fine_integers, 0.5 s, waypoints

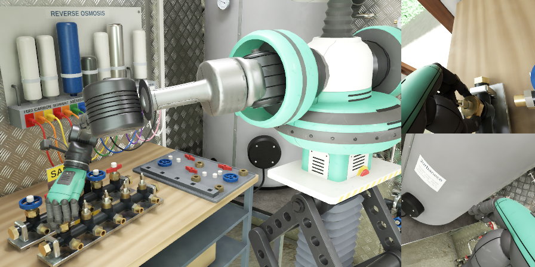R 265 -355 486, -1 0 -100, 88 -48 -1, 96, tips 15 -12 123, 21 106 124, 4 106 125, -13 107 122, -28 104 102. L 341 555 84, 0 0 -100, 65 -76 0, 14, tips 15 -27 124, 16 -67 125, 6 -43 71, -10 -40 63, -21 -39 57. Base. Camera -505 753 597, 77 -56 -32, -58 -81 1
26483,-35487,48584,-26915,-16027,125,9600,1496,-1203,12307,2111,10565,12424,395,10634,12532,-1254,10670,12162,-2815,10437,10222,34103,55458,8427,-29412,-10939,53,1354,1502,-2667,12383,1577,-6725,12474,640,-4318,7136,-971,-4021,6293,-2094,-3940,5684,0,0,0

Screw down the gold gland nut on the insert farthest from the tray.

26440,-35478,48599,-26916,-16027,116,9600,1492,-1201,12307,2112,10563,12425,393,10631,12533,-1256,10666,12163,-2816,10434,10224,34093,55480,8324,-31199,3876,112,0,1697,-4645,11897,1777,-4925,11974,647,-4324,6535,-963,-4115,5723,-2118,-4072,5275,10,4,-3
